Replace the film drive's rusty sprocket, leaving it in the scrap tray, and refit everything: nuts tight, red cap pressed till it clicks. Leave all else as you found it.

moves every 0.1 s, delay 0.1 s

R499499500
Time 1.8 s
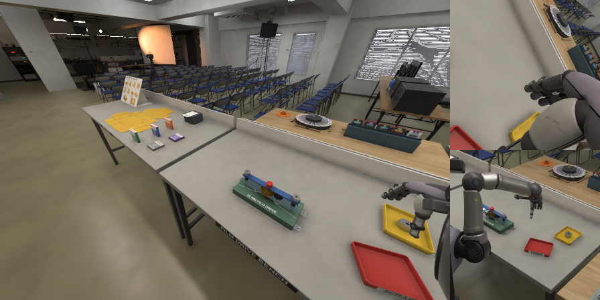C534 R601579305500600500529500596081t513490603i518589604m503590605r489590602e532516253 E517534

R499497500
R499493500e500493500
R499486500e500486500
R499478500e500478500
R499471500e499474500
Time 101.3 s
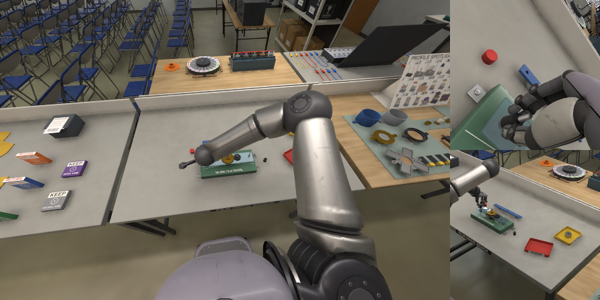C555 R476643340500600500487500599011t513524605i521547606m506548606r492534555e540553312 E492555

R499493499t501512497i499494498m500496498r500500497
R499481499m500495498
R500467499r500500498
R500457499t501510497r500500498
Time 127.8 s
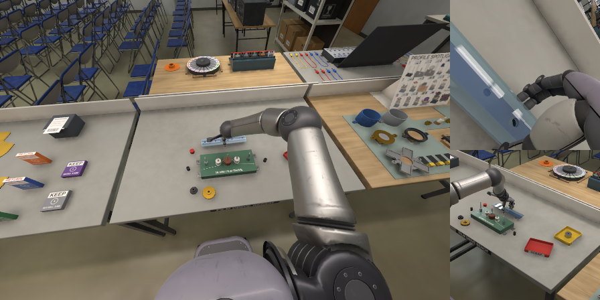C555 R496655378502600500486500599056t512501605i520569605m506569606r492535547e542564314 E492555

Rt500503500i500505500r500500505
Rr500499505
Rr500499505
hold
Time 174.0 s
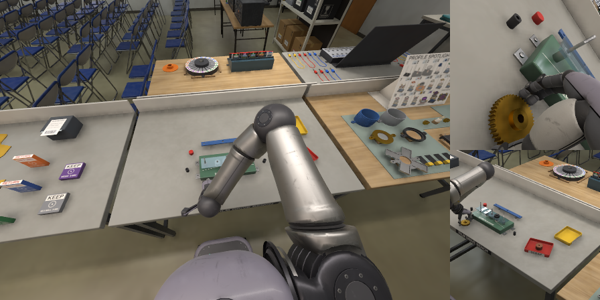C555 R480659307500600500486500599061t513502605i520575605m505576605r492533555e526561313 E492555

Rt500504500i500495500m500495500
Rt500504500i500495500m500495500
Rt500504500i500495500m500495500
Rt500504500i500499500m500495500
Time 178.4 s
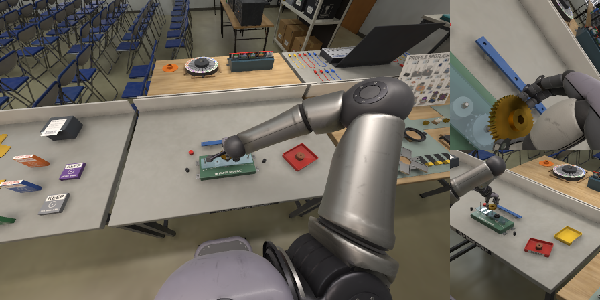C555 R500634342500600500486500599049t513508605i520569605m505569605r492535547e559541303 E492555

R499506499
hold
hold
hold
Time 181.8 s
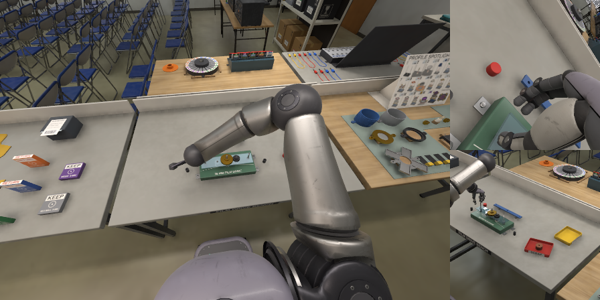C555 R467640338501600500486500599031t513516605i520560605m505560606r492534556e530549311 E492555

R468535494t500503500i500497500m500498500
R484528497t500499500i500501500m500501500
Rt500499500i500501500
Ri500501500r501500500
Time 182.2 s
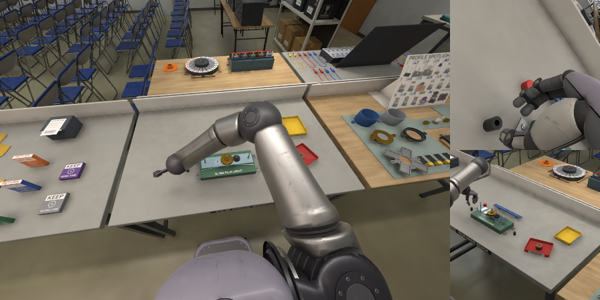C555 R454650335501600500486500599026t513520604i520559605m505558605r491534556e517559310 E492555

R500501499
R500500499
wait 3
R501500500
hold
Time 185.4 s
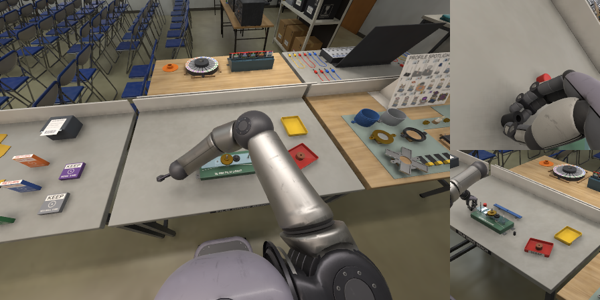C555 R453658335500600500486500599009t513527604i520549605m505549605r492534553e514564311 E492555

Rt501506499r500500498
Ri499497500r500500498
Rt501506498r500501498
R500492500i499496499m500496499
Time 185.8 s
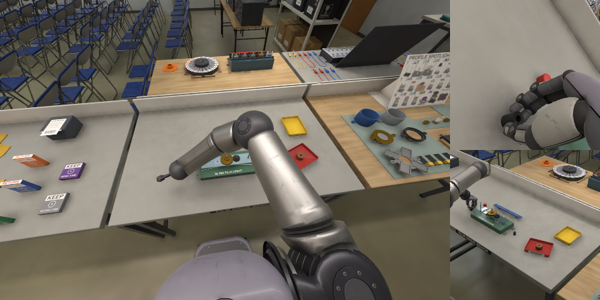C555 R453658335500600500486500599009t513527605i520549605m505549605r492534550e514564311 E492555

R501478500t500507498
R502463500r499501499
R505450500
R511444500r500501499
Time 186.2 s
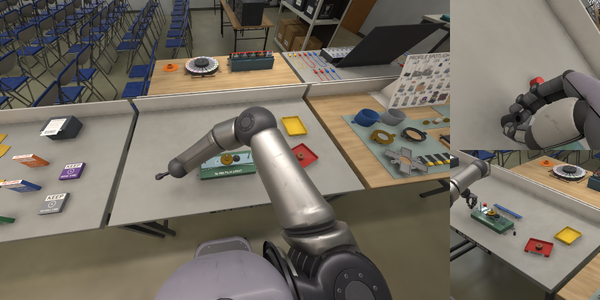C555 R454652335500600500486500599009t513527604i520548605m506548605r492535549e516560310 E492555

R520443502t501508498m499496498r500500499e533461496
R531453503
R543468505r500500499
R547484505
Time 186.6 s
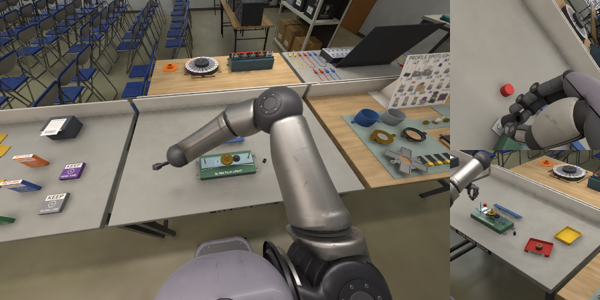C555 R459635336500600500486500599009t513527604i520548605m505548605r491536548e525548309 E492555

R544496505
R533501503
R519502502
hold
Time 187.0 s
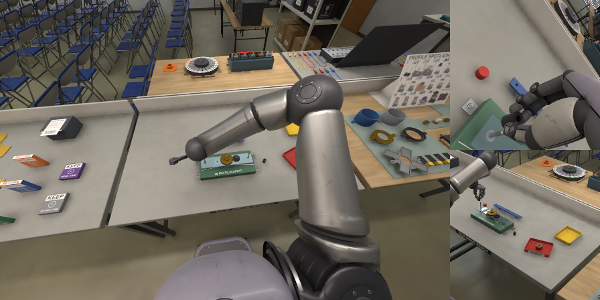C555 R473631338499600500486500599008t513527604i520548605m505548605r491536547e538543308 E492555

hold
hold
hold
R500501499500500499500
R500502499
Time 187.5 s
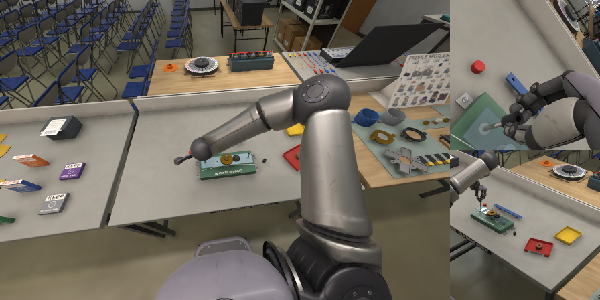C555 R476632338500600500486500599008t513527604i520548605m505548605r491536547e540543308 E492555

R500505500
R499508500
hold
R499504499
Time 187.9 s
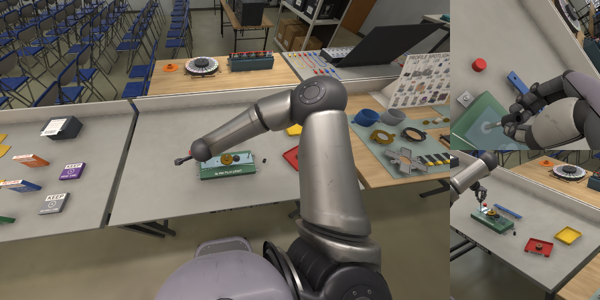C555 R476634338500600500486500599008t513527604i520548605m505548605r491536547e539544309 E492555

hold
hold
hold
R500509499
R500519499
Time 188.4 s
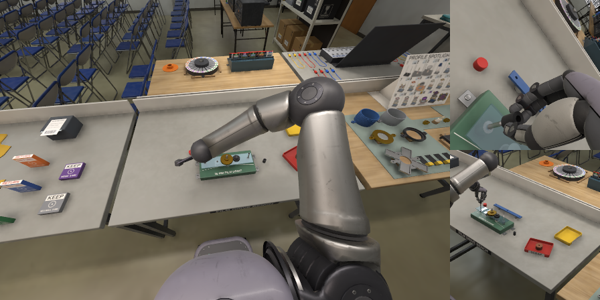C555 R476634338500600500486500599008t513527604i520548605m505548605r491536547e539544309 E492555

R500525500
R499523500
R499516499
Rt500506498i500497499
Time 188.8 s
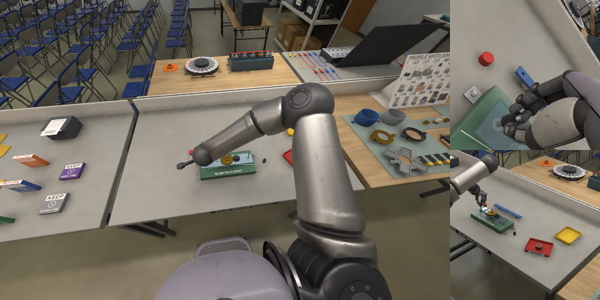C555 R476641338500600500486500599008t513527604i520548605m505548605r491536547e537548311 E492555

Rt500502500i500499500m500499500
Rt500499500i500501500m500501500
Rt500498500i500502500m500502500
Rt500497500i500504500m500504500
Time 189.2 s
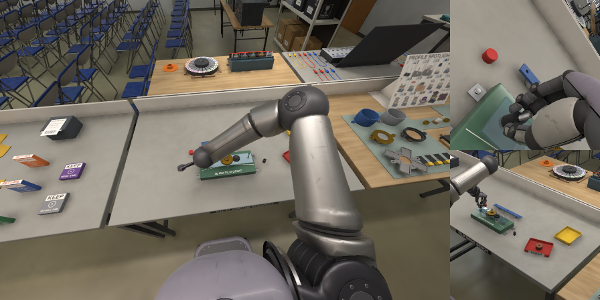C555 R476643338500600500486500599010t512526605i520549606m505549605r491536547e536550311 E492555

Rt500496500i500505500m500505500
Rt500495500i500507500m500507500r500499504
Rt500498500r500498505
Rr500498506
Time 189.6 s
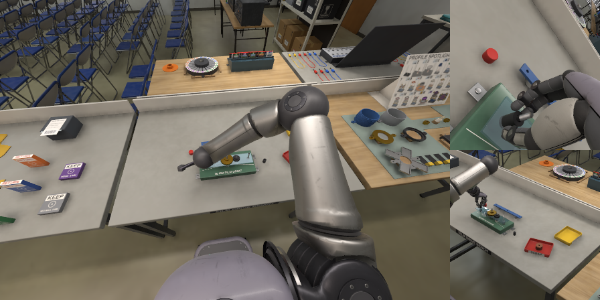C555 R476643338500600500486500599019t512522605i520554605m505554605r491536548e536550311 E492555

Rr500499504
Rr500500503
Rr500500502
hold
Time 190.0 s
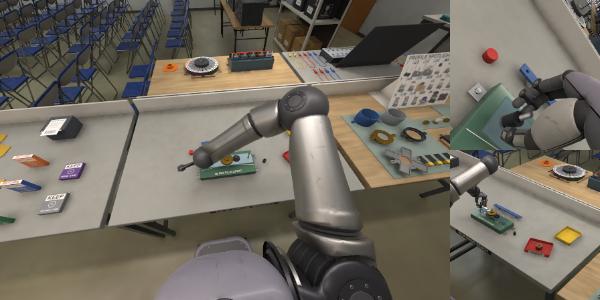C555 R476643338500600500486500599023t512522605i520557605m505557605r491534555e536550311 E492555

hold
R500490500t500497500i500502500m501503500e505496499
R502481500
R515473502
R531471503500501500500
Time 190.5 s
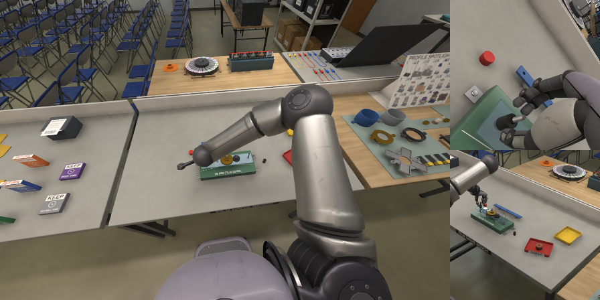C555 R476640338500600500486500599027t512520605i520559605m506560605r491534555e538549311 E492555

R548476506500502500500
R559484507
R566492508500502500500e559494481
R568497508499502500500e560499478
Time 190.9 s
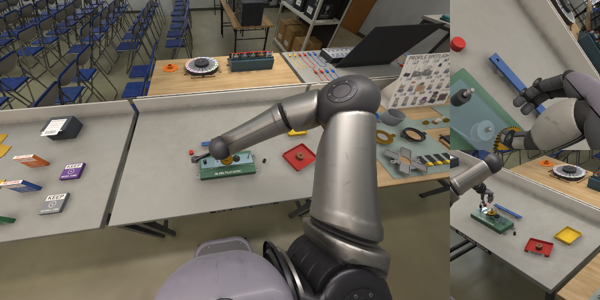C555 R491633341500600500488500599028t512519605i520559605m506560605r491534555e550542307 E492555

R568499509499503500500e560501474
R568499509e555503471
R568500509500502500500e552505468
R568501508500502499500e549507466
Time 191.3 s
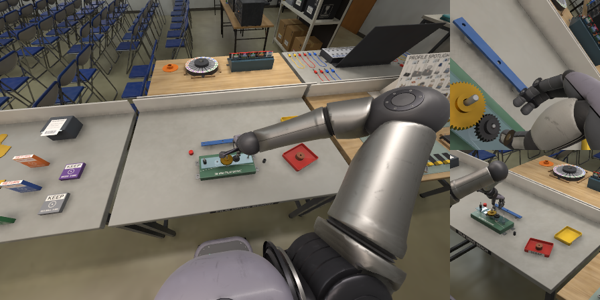C555 R514632344500600499490500600028t512519605i520559605m506560605r491534555e570542299 E492555

R567506508500502499500
R564514508500503500500
R556527507
R546539506500503500500
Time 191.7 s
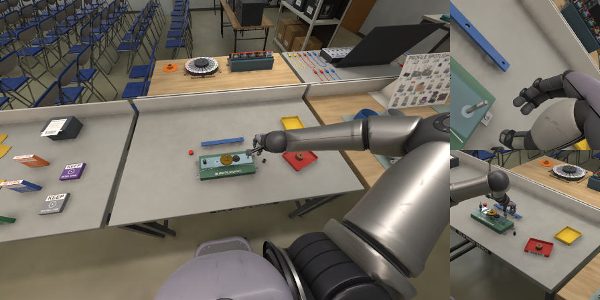C555 R536635347499600500493500600028t512519605i520559605m506560605r491534555e585545288 E492555

R531545503
R518544502
R508530500
R503516499
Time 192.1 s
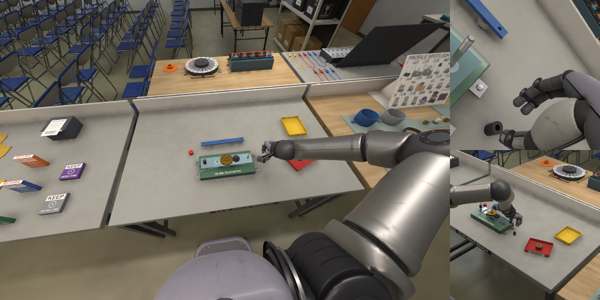C555 R546649349500600499495501600028t512519605i520559605m506560605r491534555e589554287 E492555

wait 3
R499499500
hold
hold
R498499500
Re501502499
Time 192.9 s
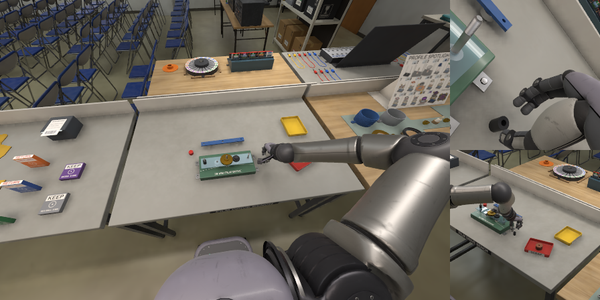C555 R547652349500600499495501600028t512519605i520559605m506560605r491534555e590557288 E492555

R498499500
hold
hold
R499499500
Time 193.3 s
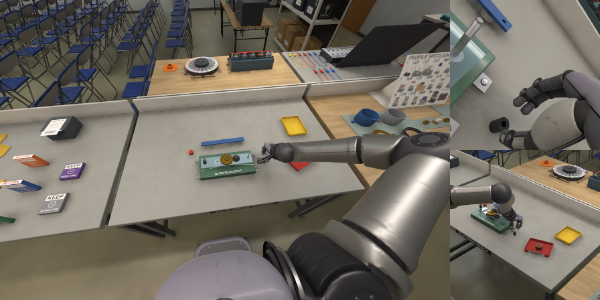C555 R546651349500600499495500600028t512519605i520559605m506560605r491534555e590557288 E492555

hold
R499503500
R499511499
R500516498501500499500
R500517498
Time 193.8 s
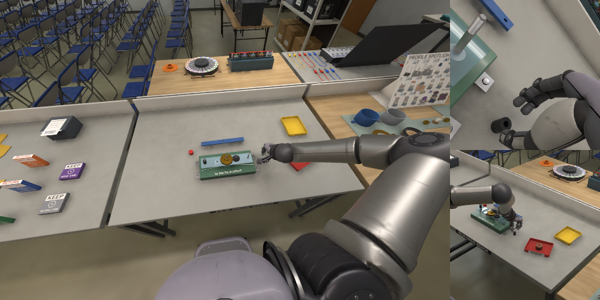C555 R546653349500600499495501600028t512519605i520559605m506560605r491534555e589557289 E492555

R500513499
hold
hold
hold
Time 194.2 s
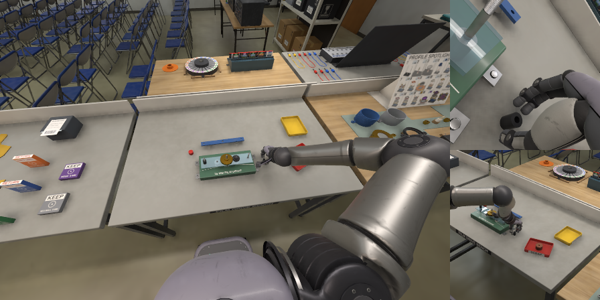C555 R547657348500600500495500600028t512519605i520559605m506560605r491534555e589561290 E492555

Rt501506500i500495500m500495500
hold
Rt500506500i500494500
Rt500505500i500494500m500495500
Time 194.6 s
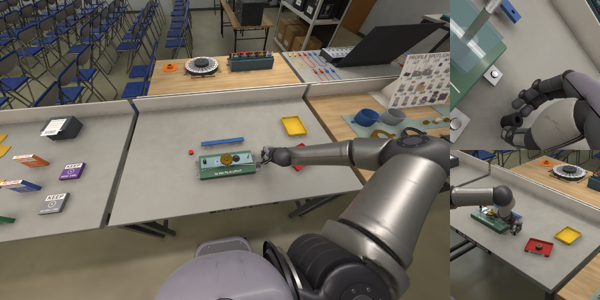C555 R547657349500600500495500600020t513524605i520555605m506556605r491534555e589561290 E492555

Rt500504500i500494500m500495500
Rt500504500i500494500m500495500
Rt500505500i499494500m500495500
Rt500500499i499499500m500495500
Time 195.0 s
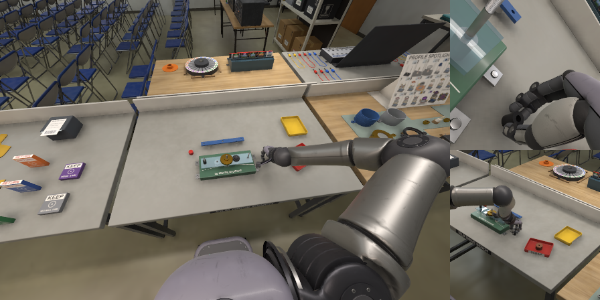C555 R547657349500600500495500600011t513527605i521550606m506551605r491534555e589561290 E492555

Rt500505498i499497498m499499499
Rt501510497i499496498m499498498r500500498
hold
Rt501507498r500500497
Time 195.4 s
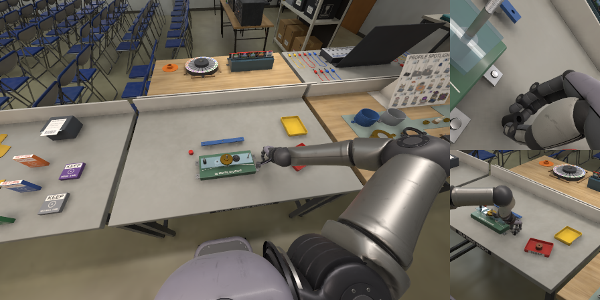C555 R547657348500600500495500600009t513528604i520549605m505550605r491534554e589561290 E492555

hold
Rt500505499r500500498
Rr500500498
hold
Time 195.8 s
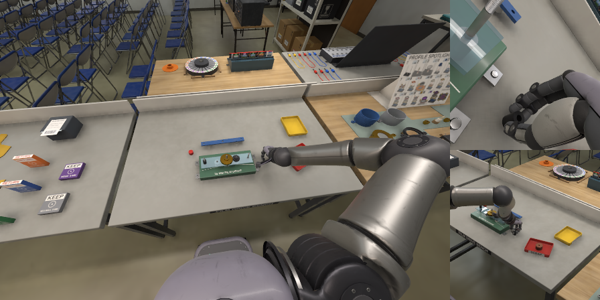C555 R547657349500600500495500600009t513528604i520549606m505550605r492534552e589561290 E492555

R499497499
R499486499t500506498r500501499
R498472499500499500500
R495456499500498500500e505474485
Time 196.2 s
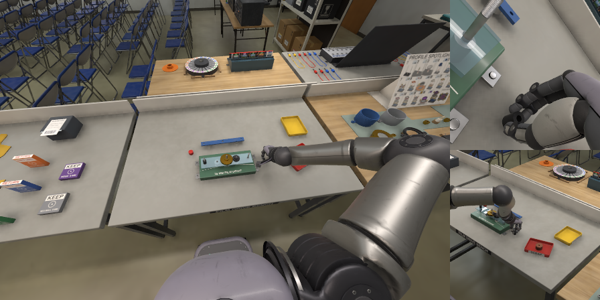C555 R547655348500600500495500600009t512528605i520549606m505550605r491534550e589560290 E492555

R491446499500497500500
R483443497500496500500
R474447496500496500500
R462461494500496500500
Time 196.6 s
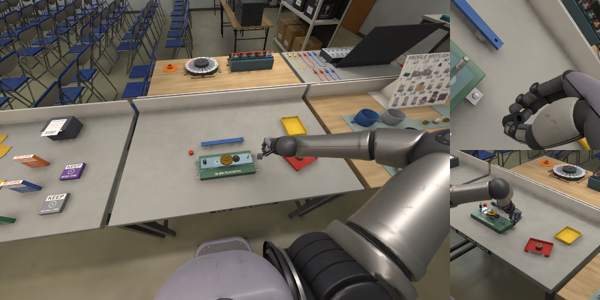C555 R543639348500600501491499600009t512528604i520549606m505550605r492535550e590551285 E492555

R454476494500496500500
R453491494e476491520
R459499495499497500500e478497521
R472502496t500507498m500497499r500501499
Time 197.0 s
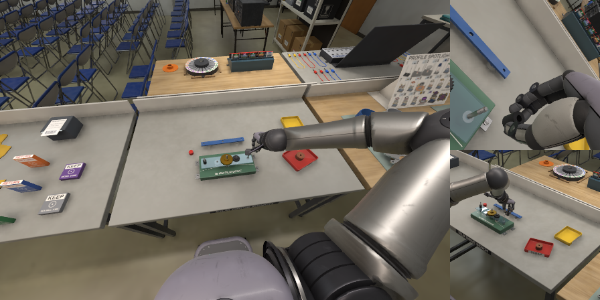C555 R530631346500600501488499599009t512528604i520549606m505550605r491535550e584542288 E492555

R485501497t500506498
hold
hold
hold
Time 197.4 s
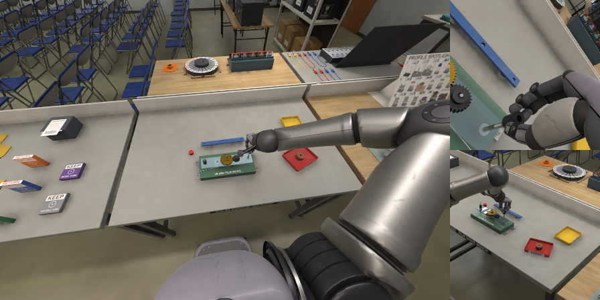C555 R525632346500600500486500599009t512528604i520549606m505550605r491536549e580543291 E492555

R499501499501500500500
R499502498
R500506498501500501500
R500508499
R500507499
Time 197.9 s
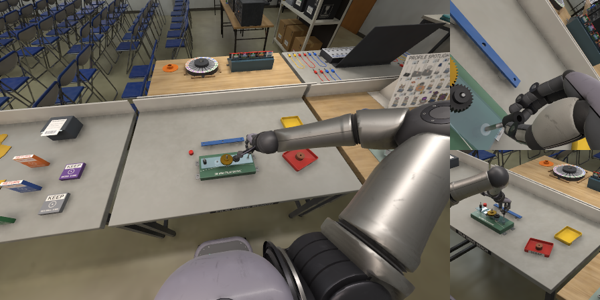C555 R525633345500600501486499599009t512528604i520549606m505550605r491536549e580543292 E492555

hold
hold
hold
hold
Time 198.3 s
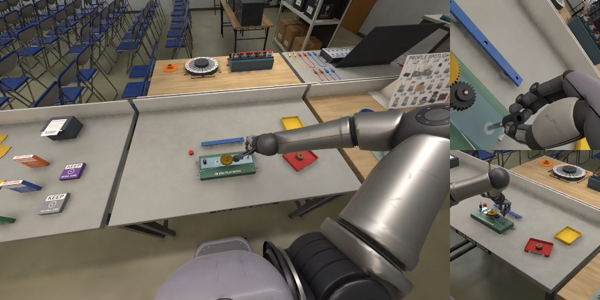C555 R525635345499600501486499599009t512528604i520549606m505550605r491536549e581545292 E492555

hold
hold
hold
R499500499
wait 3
R500509499
R500519499
R500524500
R499523500
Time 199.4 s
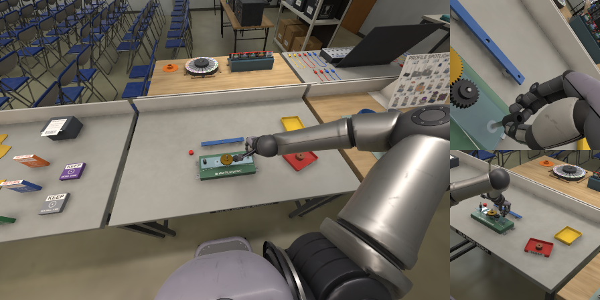C555 R525637345499600501486499599009t512528604i520549606m505550605r491536549e581546293 E492555

R499516500
Rt500504499i499497499m500498499
Rt500501500i500499500m500499500
Rt500499500i500501500m500501500
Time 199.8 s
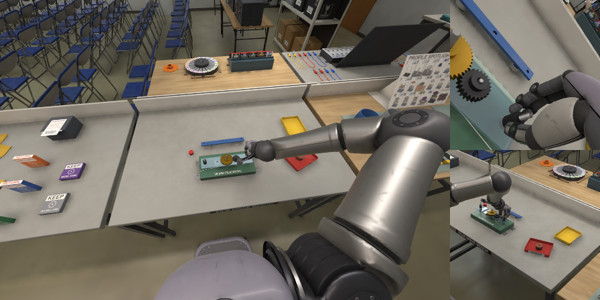C555 R525643345499600501486499599009t512528604i520548605m505550605r491536549e580550296 E492555

Rt500498500i500503500m500503500
Rt500497500i500504500m500504500
Rt500496500i500505500m500505500
Rt500496500i500506500m500504500r500499503
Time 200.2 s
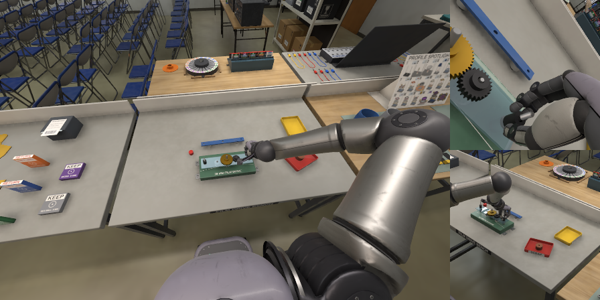C555 R525644345499600501486499599013t512526604i520551606m505553605r491536549e580551296 E492555

Rr500499504
Rt501498500r500498505
Rm500501500r500499504
hold
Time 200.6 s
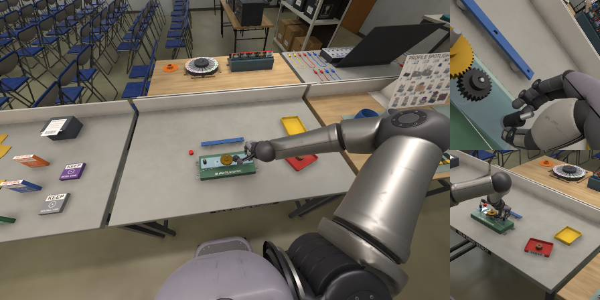C555 R525644345499600501486499599022t512522604i520557606m505556605r492534552e580551296 E492555

hold
Rr500500501
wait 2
R499490499t500493500i500507500m500507500
R499479500e502488492
R496463502e501477487
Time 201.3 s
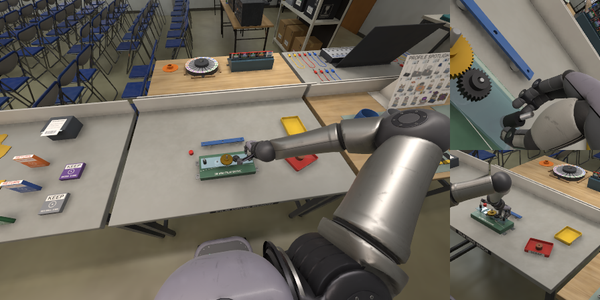C555 R525643345499600501486499599025t513521604i520558606m505558605r492534555e580550296 E492555

R492453506500500499500e495470487
R481457518
R470468530
R460482541
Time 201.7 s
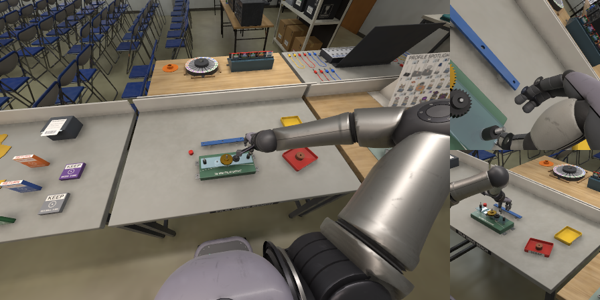C555 R523630347499600501486499599036t513515604i520564606m505564605r492534555e578542293 E492555

R454492547
R452497548500499500500
R452501547e448513529
R456511543e453523527
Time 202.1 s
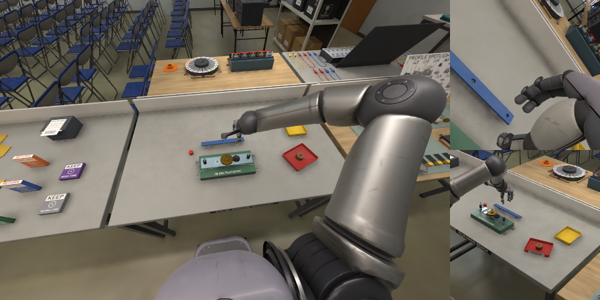C555 R510626361500600500486500599037t513515604i520564606m505564605r492534555e562538301 E492555

R462525537
R473542526500499500500
R484553515
R492554507
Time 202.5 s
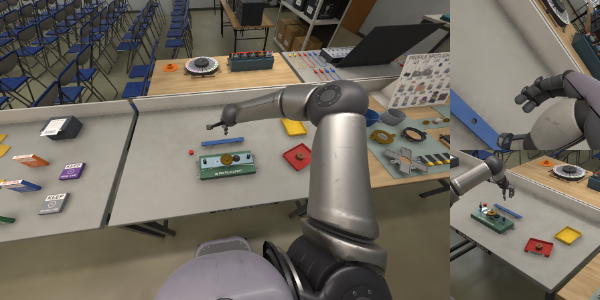C555 R497632374500600500485500599037t513515604i520564606m505564605r492534555e548547309 E492555

R497547502
R499531500
R500516499
hold
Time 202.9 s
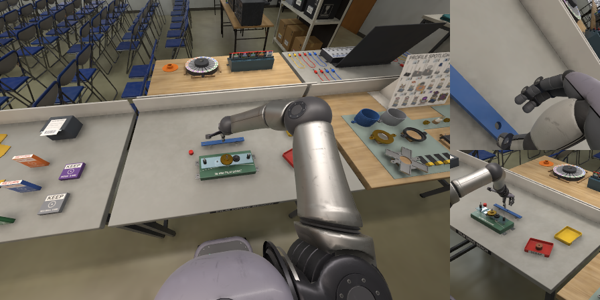C555 R495648376500600500485500599037t513515604i520564606m505564605r492534555e542557313 E492555

hold
hold
R500507499
R499514499
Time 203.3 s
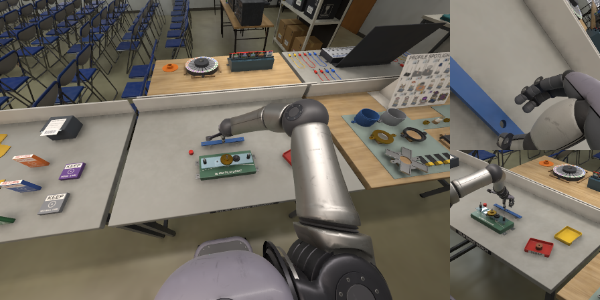C555 R495650376500600500485500599037t513515604i520564606m505564605r492534555e542559313 E492555

R499518499
R499516499
hold
hold
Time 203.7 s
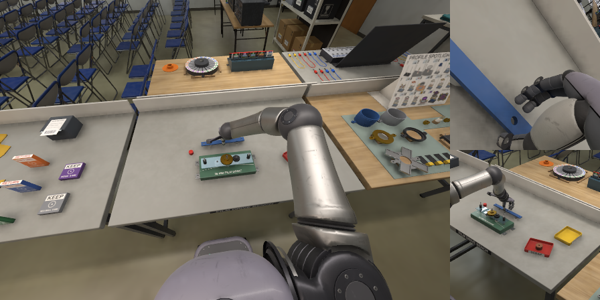C555 R495655376500600500485500599037t513515604i520564606m505564605r492534555e541562314 E492555

R499501499
Rt500505500i500495500m500496500
Ri500494500
Rt500505500i500494500m500496500
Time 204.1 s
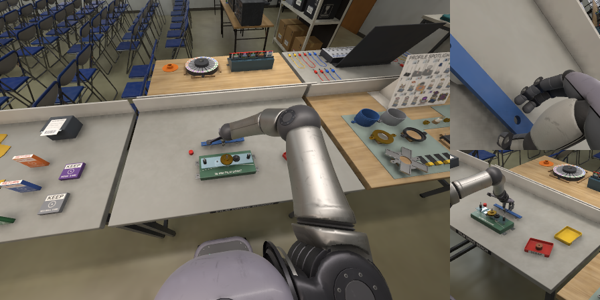C555 R495656376500600500485500599033t513517604i520562606m505562605r492534555e540563314 E492555

Rt500504500i500494500m500496500
Rt500504500i500494500m500496500
R500499499t500504500i500494500m500496500
Rt500499500i500498499m500496500
